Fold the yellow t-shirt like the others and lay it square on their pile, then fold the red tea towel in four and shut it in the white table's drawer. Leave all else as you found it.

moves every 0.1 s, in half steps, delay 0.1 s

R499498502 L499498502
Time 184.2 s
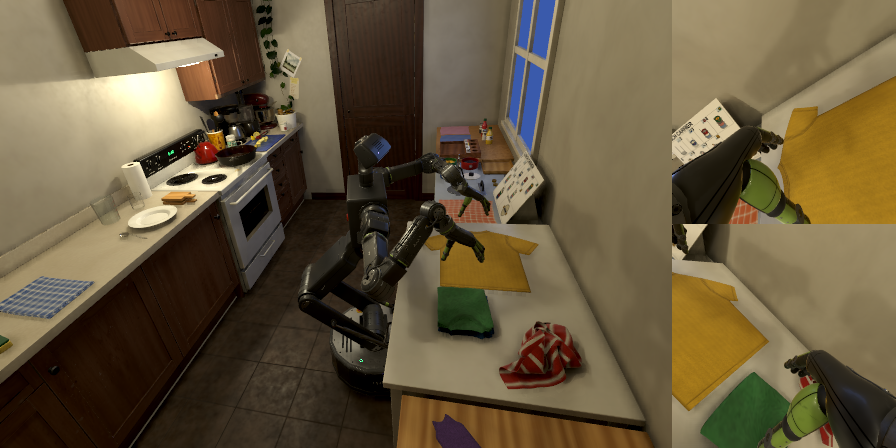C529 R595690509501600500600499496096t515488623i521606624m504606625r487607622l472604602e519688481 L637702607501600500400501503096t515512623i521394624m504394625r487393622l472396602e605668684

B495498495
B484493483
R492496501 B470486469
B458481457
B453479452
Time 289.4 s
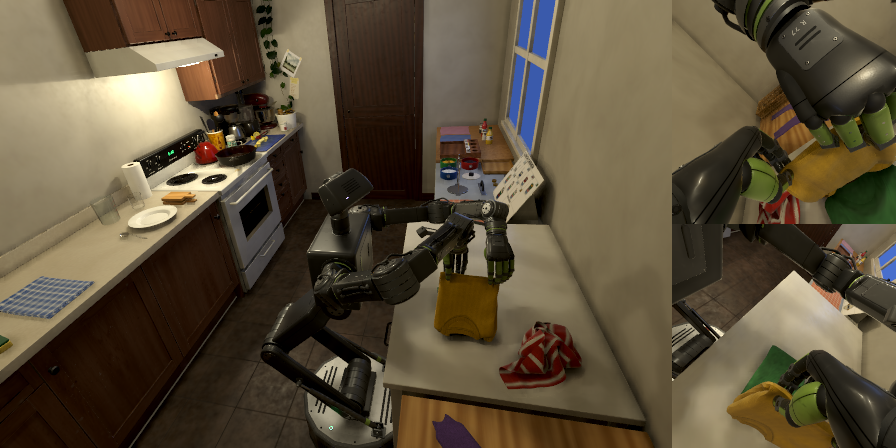C529 R577688485494596473519528594004t517539623i521559626m504558625r487554622l472555609e527633418 L609687477495596473519528594001t517457621i520441625m504441625r487446622l473444609e589678573

R505512541492500501500t500517493e527488542 L506514542492500501500
R506516539492500503500e530492542 L506516542492500501500t500489496
R506518539492500503500r500498499 L506518539490500502500
R506518539492500501500 L506520539490500502500
R504520538492500501500 L506522539490500502500
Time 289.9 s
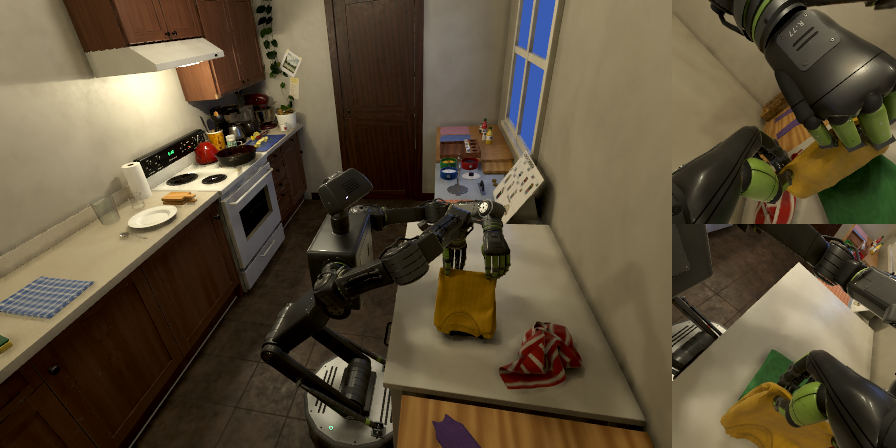C529 R579692495492593465518536592004t517539623i521559626m504558625r487554622l472555609e535630429 L611692487493594465519535592001t517457622i520441625m504441625r487446622l473444609e588685585

R504522538492500501500 L504524538490500502500
R503524537492500501500 L504526535492500503500
R504524535490500502500 L506526534493500502500
R504526532490500502500e521500549 L504526532492502501500
R502528531492500501500 L502528531490500502500
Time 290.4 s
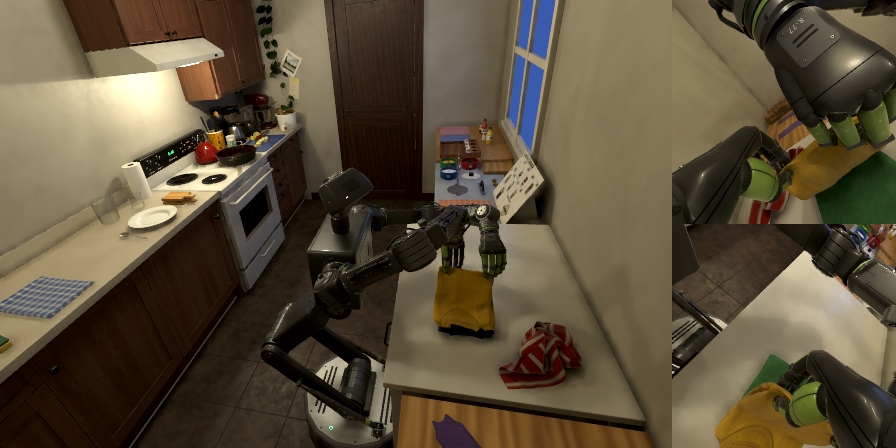C529 R581699505491590457518544588004t517539623i521559626m504558625r487554622l472555609e542630441 L613699497491590458518543588001t517457622i520441625m504441625r487446622l473444609e585693595

R502528531492500501500 L502530528490500502500
R502528528492500501500 L502530525492500501500
R503530524492500501500 L503532524493500502500
R502530523492500501500 L502532523492500503500
R500530521492500501500 L503532521493500502500
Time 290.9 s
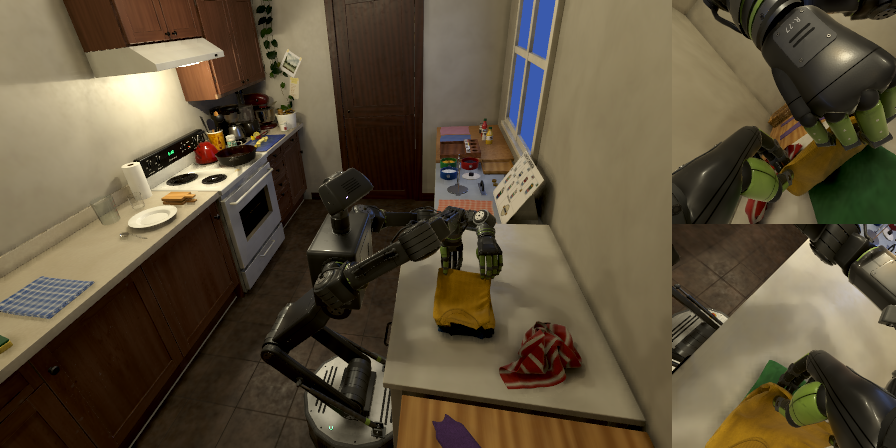C529 R582707513490586450517551584004t517539623i521559626m504558625r487554622l472555609e547632453 L615707505490586450517551584001t517457622i520441625m504441625r487446622l473444609e580702602

R500532518493500502500e523532525 L502530520492500501500
R501532517493500502500e527542518 L500530516492500501500e486520514
R500532516493500502500e526542519 L501532514493500502500
R501528514492500501500e523540517 L501530514493500502500
R498530512492500501500e521540515 L500530513493500502500
